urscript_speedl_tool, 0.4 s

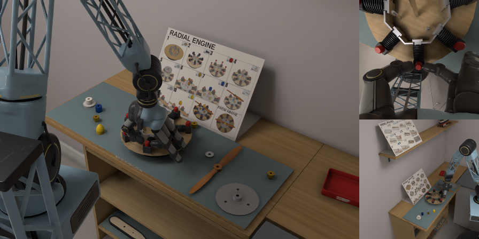R -92 858 1049, -3 99 12, 95 7 -31, 20, tips 0 -24 158, 30 111 168, 0 19 160, -30 113 167. Base. Camera 1844, 1 59 81, 100 -1 0

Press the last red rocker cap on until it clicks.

speedl(in_tool([0.003, -0.001, -0.033, -0.18, -0.25, 0.00]), a=5)
rq_move(217)
set_thumb([0.000, 0.000, 0.000])
set_index([0.000, 0.014, -0.014])
set_middle([0.000, 0.000, 0.000])
set_ring([0.000, 0.026, -0.019])
set_base([0.000, 0.000, 0.000])
